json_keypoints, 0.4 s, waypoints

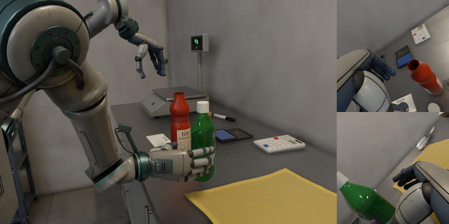R 545 93 115, 72 69 -11, 69 -72 0, 89, tips 15 -5 122, 21 99 120, 4 100 123, -13 100 120, -28 99 100. L 507 327 286, 1 -1 -100, -97 -24 -1, 55, tips 15 -13 122, 21 -83 123, 4 -83 123, -12 -83 119, -28 -84 106. Camera 331 -469 374, 26 93 -26, 96 -28 -5
{"right": {"points": [459.0, 10.5, 128.5, 507.5, 132.3, 114.6, 583.0, 53.2, 114.9], "thumb": [15.0, -4.8, 121.7], "index": [21.0, 99.0, 120.4], "middle": [3.8, 99.9, 122.9], "ring": [-12.5, 100.4, 119.8], "little": [-28.1, 98.7, 100.0]}, "left": {"points": [505.6, 327.5, 406.2, 470.5, 318.1, 285.8, 543.2, 335.7, 286.5], "thumb": [15.0, -12.8, 122.2], "index": [20.9, -82.6, 123.2], "middle": [3.9, -82.7, 122.6], "ring": [-12.5, -83.1, 119.3], "little": [-28.0, -84.1, 105.8]}}

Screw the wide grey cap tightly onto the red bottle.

{"right": {"points": [459.2, 9.7, 128.7, 507.7, 131.6, 114.8, 583.4, 52.3, 115.1], "thumb": [14.8, -5.5, 121.7], "index": [20.9, 99.7, 120.1], "middle": [3.9, 100.2, 122.9], "ring": [-12.5, 100.3, 119.8], "little": [-28.1, 98.8, 100.2]}, "left": {"points": [503.6, 330.7, 339.2, 477.5, 303.7, 219.1, 530.3, 357.6, 219.2], "thumb": [14.7, -12.1, 122.5], "index": [20.9, -82.8, 123.2], "middle": [3.9, -82.7, 123.3], "ring": [-12.5, -83.3, 119.4], "little": [-28.1, -84.2, 105.7]}}
